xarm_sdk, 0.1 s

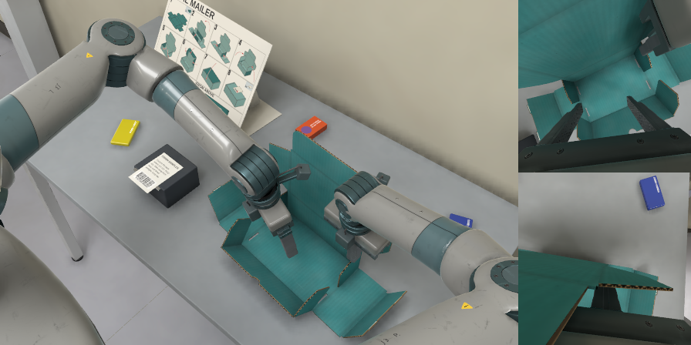R 647 -123 87, 19 3 -98, -8 -100 -5, 0. L 581 31 104, 25 -3 -97, -38 -92 -7, 105. Base. Camera 70 -372 1038, 49 44 -75, 66 -75 -1
right.set_servo_cartesian([646.9, -122.8, 87.3, -177.1, -10.9, -5.4])
right.set_gripper_position(0)
left.set_servo_cartesian([580.8, 30.8, 103.9, -175.9, -14.2, -23.4])
left.set_gripper_position(695)
base.move(0.0, 0.0, 0.0)

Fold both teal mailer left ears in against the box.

right.set_servo_cartesian([641.7, -122.6, 75.3, -177.2, -10.0, -5.3])
right.set_gripper_position(2)
left.set_servo_cartesian([577.5, 55.1, 126.3, -172.6, -10.4, -44.8])
base.move(-0.1, 0.0, 0.0)
